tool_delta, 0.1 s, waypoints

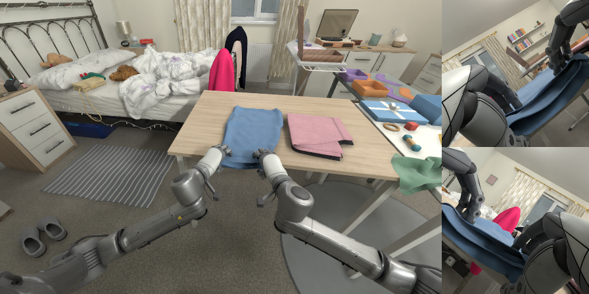R 146 496 476, -13 72 68, -14 -69 71, 42, tips 14 24 135, 25 86 136, 6 79 136, -12 74 131. L 18 496 497, 34 72 60, -35 69 -63, 38, tips 15 -26 134, 25 -80 135, 6 -80 136, -11 -75 132. Base. Camera 1254, 0 65 76, 100 0 0

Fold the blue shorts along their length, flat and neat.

R500503500499500500492t501506500i499500500m500493499r500496500 L502498499502500500492t501497500i500505500m500506499r500506499 B499500501
